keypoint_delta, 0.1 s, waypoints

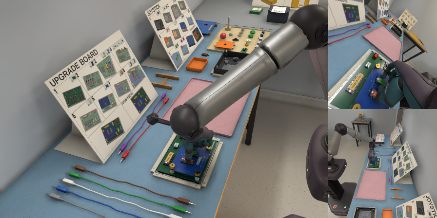R 69 660 705, 0 100 -1, 38 1 93, 12, tips 17 28 106, 18 64 109, 7 45 63, -10 43 56, -22 42 51. Base. Camera 693, -2 57 82, 100 3 0

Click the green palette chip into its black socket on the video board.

R500492500502500504498500496t500502500i499501499m500500507r500497506l500499504 B500500500
